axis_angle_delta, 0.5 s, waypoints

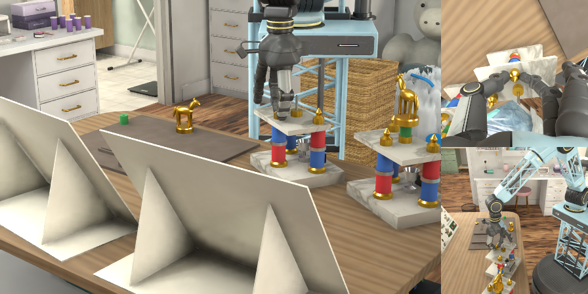R 721 -40 169, 1 1 -100, -97 -26 -1, 18, tips 0 -21 175, 30 101 174, 0 20 178, -30 98 175. Camera 2351 1 659, -94 -10 -34, -10 99 -2

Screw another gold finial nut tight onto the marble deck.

position: 0.0 0.0 0.0; rotation: -0.34 0.23 0.91 0.9; gripper: 2.0; thumb: 0.0 -0.1 0.0; index: 0.0 -0.1 0.1; middle: 0.0 0.1 0.0; ring: 0.0 -0.1 0.0
